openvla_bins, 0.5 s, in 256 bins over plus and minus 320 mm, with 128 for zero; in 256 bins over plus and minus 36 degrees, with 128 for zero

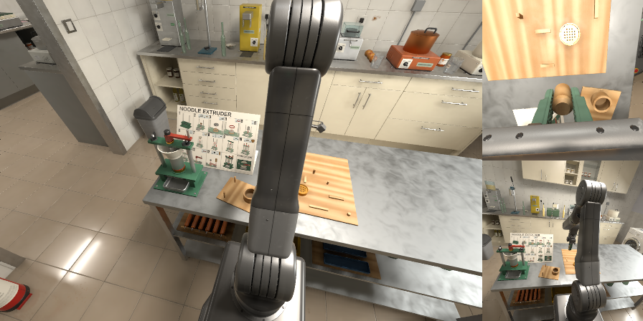R 202 -34 810, 0 70 71, -24 69 -68, 25. Base. Head 13 45. Camera 762, 0 -71 -71

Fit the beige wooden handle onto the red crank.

75 111 113 128 127 126 0 128 128 128 128 128
